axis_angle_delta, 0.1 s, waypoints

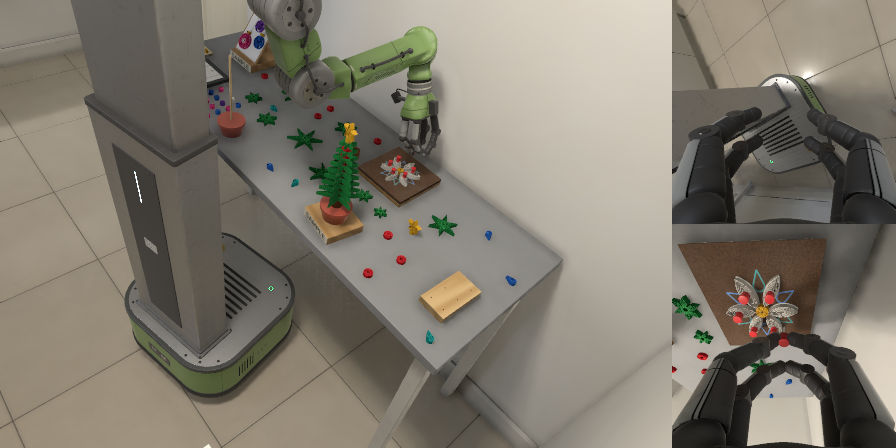R 381 -389 877, -7 -34 -94, 98 -21 0, 4, tips 18 -10 146, 18 11 145, -18 7 144, -18 -5 144. L -29 273 600, -33 -26 -91, 54 74 -41, 50, tips 18 33 147, 18 -33 147, -18 -33 147, -18 33 147. Base. Camera -597 -743 1630, 60 34 -73, 61 -78 13

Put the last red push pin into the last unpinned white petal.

right position: 0.1 0.4 -2.1; rotation: -0.22 0.75 0.62 0.1; gripper: 0.0; thumb: 0.0 0.8 -0.3; index: 0.0 -1.1 -0.5; middle: 0.0 -0.7 -0.4; ring: 0.0 0.7 -0.3
left position: -0.1 0.0 0.0; rotation: -0.29 0.00 0.96 0.4; gripper: 4.9; thumb: 0.0 0.0 0.0; index: 0.0 0.0 0.0; middle: 0.0 0.0 0.0; ring: 0.0 0.0 0.0
base: 0.0 0.1 0.0
